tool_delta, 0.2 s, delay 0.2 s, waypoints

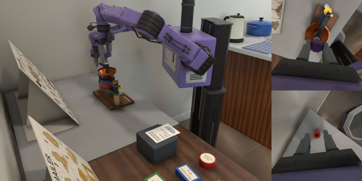R -258 539 1515, 4 99 17, 97 0 -23, 40. L -163 351 1139, -1 100 0, 68 0 73, 36. Base. Camera 613, -1 44 90, 100 2 0

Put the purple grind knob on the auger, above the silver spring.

R500500499 L500500504499500500490 B500500500
